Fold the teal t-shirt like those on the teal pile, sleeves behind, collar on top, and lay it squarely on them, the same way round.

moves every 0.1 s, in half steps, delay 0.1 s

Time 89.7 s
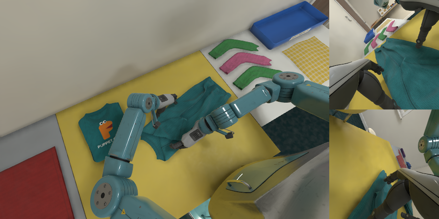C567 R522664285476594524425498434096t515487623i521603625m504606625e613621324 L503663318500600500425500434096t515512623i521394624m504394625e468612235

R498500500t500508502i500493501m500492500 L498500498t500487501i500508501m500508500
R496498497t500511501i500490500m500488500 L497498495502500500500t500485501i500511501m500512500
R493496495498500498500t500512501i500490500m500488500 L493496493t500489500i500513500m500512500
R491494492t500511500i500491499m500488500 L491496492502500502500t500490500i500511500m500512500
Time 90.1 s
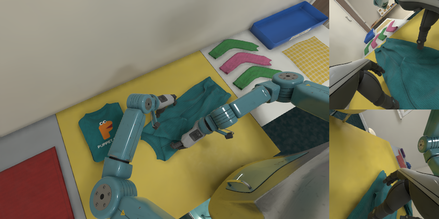C567 R520663284477594524425498434076t516500625i521591626m504593625e612620323 L502663317500600501425500434073t515496625i521409625m504407625e468612234

R489494492498500498500t500510500i500490500m500488500 L490496490502500502500t500488500i500512500m500512500
R490494490496500497500t500510500i500490500m500488500 L488496488502500502500t500487500i500512500m500512500
R488494488497500495500t500510500i500489500m500488500 L486496485504500503500t500489500i500511500m500512500
R486494489497500495500t500510500i500490500m500495500e478490498 L485496485504500503500t500500499i500501500m500501500e487490481
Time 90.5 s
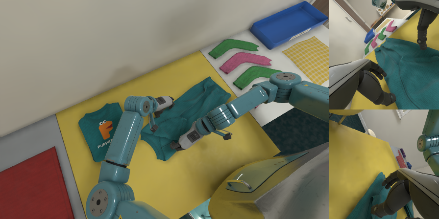C567 R518662282479595522425499434050t515513625i521578626m504578626e609620322 L499662314498600503425500434045t515482625i521423626m504422626e466611230

R484494489496500497500t500509500i500495500m500495500e476490498 L485496483504500503500t500494499i500505499m500503499
R484496487496500497500t500500499 L483496483504500503500t500498500i500504500m500505500
R485498485497500495500t500506499i500494499m500494499 L481500482504500503500t500497500i500504500m500503500
R485496485497500495500t500499500i500499500m500499500 L479498482504500503500t501490498i500508499m500505499
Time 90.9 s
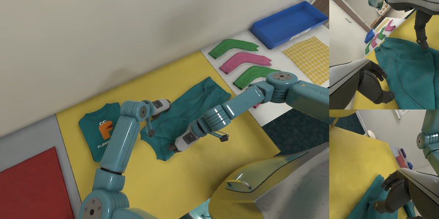C567 R515661279482596520425499434041t516518624i521573625m504574625e604618321 L496661311496600505425500434040t515480624i521426625m504425625e463609226

R484498487497500495500t500508499i500495499m500498499 L479500480504500503500t500499500i500501500m500501500
R482500486497500495500t500501500i500502500m500501500 L479500480504500503500t500494499i500504499m500503499
R482500486494500497500 L480500478502500502500t499505501i500497501m500500501
R484500489494500497500 L477500479502500502500
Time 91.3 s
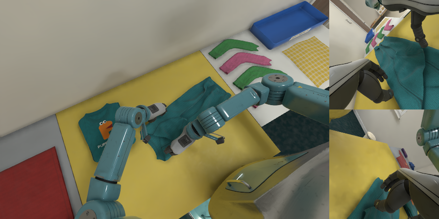C567 R512661276485597517425500434036t515521624i521572625m504573625e599617319 L491661307494600507425500434032t516475624i521429625m504427625e462608220

R484502487494500497500 L479502480
R484504487497500495500 L479504480i500499500
R484506487497500495500e481492490 L479506480
R486506489496500497500e483488495 L479506482
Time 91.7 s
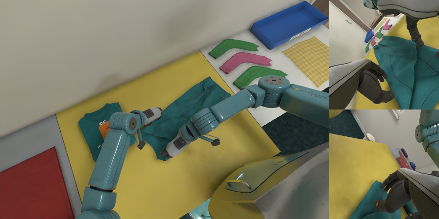C567 R508662273488598514425500434037t515521624i521573625m504573625e595617316 L486662302493599508425500434038t515480624i521427625m504426626e460607215

R488504490496500497500e484486497 L481506484
R489506492496500497500e485488495 L481506484
R489506492e487492493 L485506485
R491504492498500498500 L486506487
